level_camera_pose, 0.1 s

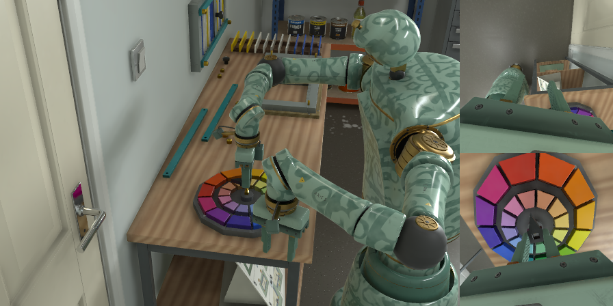R 42 893 1293, 1 100 -1, 18 0 98, 27. L 103 827 924, 0 100 0, -87 0 49, 48. Base. Camera 973, 0 53 85, 100 1 0
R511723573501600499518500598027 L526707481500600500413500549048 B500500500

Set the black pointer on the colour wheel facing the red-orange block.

R510723572500600499518501598015
